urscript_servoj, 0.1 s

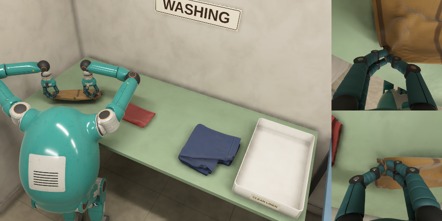R joints 127 49 -71 103 100 -95 -16, 477 -25 82, 4 1 -100, -17 99 0, 0, tips 0 -12 144, 12 5 146, -12 3 146. L joints 134 87 -87 125 -73 86 -14, 437 222 80, 3 0 -100, 17 -99 1, 0, tips 0 8 146, 12 -6 146, -12 -5 147. Torso joints 315. Base. Camera -1011 -591 1297, 75 4 -66, 8 -100 3
servoj([2.2107, 0.8485, -1.2407, 1.8037, 1.7413, -1.6539, -0.2778]) # right
rq_move(255) # right
set_thumb([0.000, -0.012, 0.144]) # right
set_index([0.012, 0.005, 0.146]) # right
set_middle([-0.012, 0.003, 0.146]) # right
servoj([2.3362, 1.5118, -1.5115, 2.1740, -1.2727, 1.5010, -0.2527]) # left
rq_move(255) # left
set_thumb([0.000, 0.008, 0.146]) # left
set_index([0.012, -0.006, 0.146]) # left
set_middle([-0.012, -0.005, 0.147]) # left
set_torso([0.315])
set_base([0.000, 0.000, 0.0000])

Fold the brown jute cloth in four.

servoj([2.1822, 0.8552, -1.2486, 1.8669, 1.7389, -1.6396, -0.2322]) # right
set_thumb([0.000, 0.005, 0.136]) # right
set_index([0.012, -0.010, 0.139]) # right
set_middle([-0.012, -0.010, 0.140]) # right
servoj([2.3387, 1.5248, -1.5516, 2.2379, -1.2805, 1.4618, -0.2134]) # left
set_thumb([0.000, -0.013, 0.135]) # left
set_index([0.012, 0.008, 0.140]) # left
set_middle([-0.012, 0.010, 0.140]) # left
set_base([0.000, 0.000, 0.0001])
